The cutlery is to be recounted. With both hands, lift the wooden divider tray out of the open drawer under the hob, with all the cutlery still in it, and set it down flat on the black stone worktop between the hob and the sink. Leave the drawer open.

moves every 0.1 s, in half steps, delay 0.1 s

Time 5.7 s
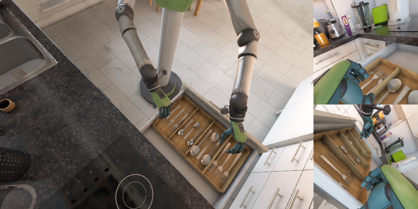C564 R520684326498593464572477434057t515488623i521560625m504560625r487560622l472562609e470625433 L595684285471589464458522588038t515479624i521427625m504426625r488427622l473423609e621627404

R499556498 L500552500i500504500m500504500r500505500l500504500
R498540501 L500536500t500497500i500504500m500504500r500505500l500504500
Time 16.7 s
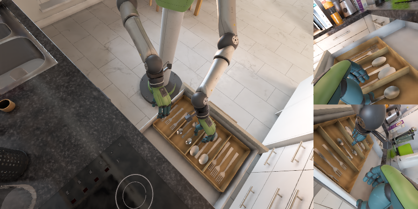C564 R513667324474594477570502429046t515516624i521577625m504578625r488578622l472580609e474607427 L569695298490597479428507569031t515477624i521431625m504431625r488429621l473426610e597631400

L501518502i500505500m500505500r500504500l500504500
Lt500496500i500505500m500505500r500504500l500504500
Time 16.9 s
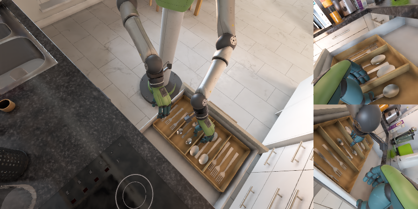C564 R513667324474594477570502429046t515516624i521577625m504578625r488578622l472580609e474607427 L570697298490597479427507568026t515475624i521434625m504434625r488431621l473428610e595632400

Lt500496500i500505500m500505500r500504500l500505500
Lt500496500i500505500m500505500r500504500l500505500
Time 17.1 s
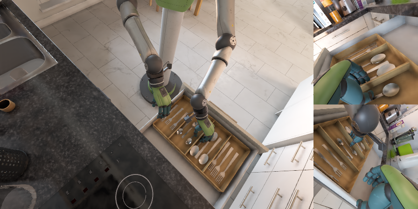C564 R513666324474594477570502429046t515516624i521577625m504578625r488578622l472580609e474607427 L570698299490597479427507568021t515473624i521437625m504437625r488434621l473431610e595632400

Lt500496500i500505500m500505500r500504500l500506500
Lt499496500i500505500m500505500r500504500l500506500
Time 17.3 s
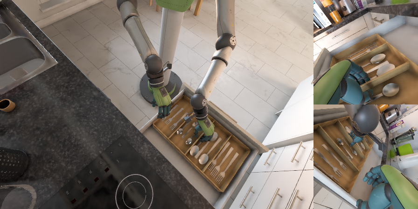C564 R513666324474594477570502429046t515516624i521577625m504578625r488578622l472580609e474607427 L569698299490597479427507569015t516471624i521440626m504440625r488436621l473434610e595632400

Lt499496500i500506500m500505500r500504500l500506500
Lt500496500i500506500m500505500r500504500l500506499
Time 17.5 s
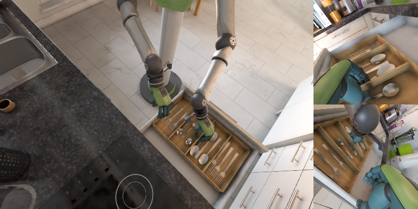C564 R513666324474594477570502429046t515516624i521577625m504578625r488578622l472580609e474607427 L570698299490597479427507568010t515468624i521443626m504443626r488439621l472438610e595632400

Lt500495500i500501500m500501500r500504500l500506499
Lt500495500i500500499m500500499r500504500l500506500
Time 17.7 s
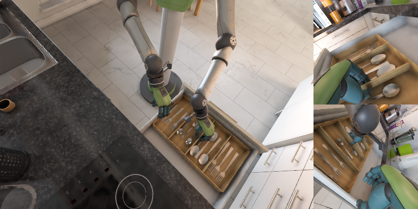C564 R513666324474594477570502429046t515516624i521577625m504578625r488578622l472580609e474607427 L570698298490597479427507568006t515466624i521445626m504445626r488441621l472442609e595632400

Lt500495500r500504500
Lt500495500r500504500l500499500
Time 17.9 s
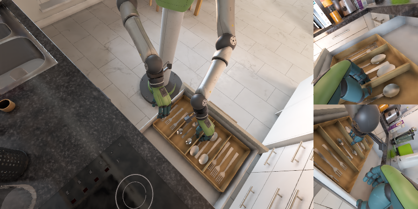C564 R513667324474594477570502429046t515516624i521577625m504578625r488578622l472580609e474607427 L570698298490597479427507568004t515463624i521445626m504444626r488444621l472444610e595632400

Lt501494498i500505499m500503499r500507500l501502499
Lt502481492i499512496m500507498r500502499l501503499
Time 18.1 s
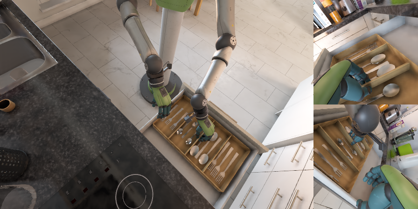C564 R513666324474594477570502429046t515516624i521577625m504578625r488578622l472580609e474607427 L570698299490597479428507569003t515462625i521444625m504444625r487445622l472444610e595632400

Lt504469484i498519492m501510496r501506498l501503499
L498500501501500502500t505465481i498520491m501510495r501507497l501503499
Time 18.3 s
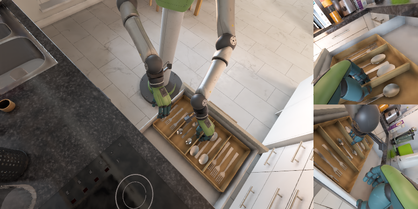C564 R513667324474594477570502429046t515516624i521577625m504578625r488578622l472580609e474607427 L570698298490597479428507569000t515461624i521446625m504446625r487445622l472445609e595632400

L500496500503500503500i499520490m501511494r501506497
L501490498504500505500r501506497
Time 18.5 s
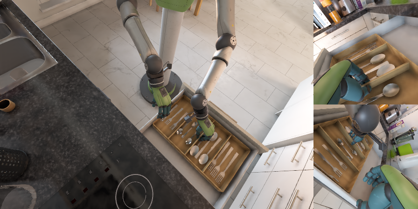C564 R513666324474594477570502429046t515516624i521577625m504578625r488578622l472580609e474607427 L570698299489597480428506569000t515460624i520446625m504446625r487446622l472445609e596632400

L501480498506498507500m500510495r501506497
L503470497509498508500t505465481l500502500
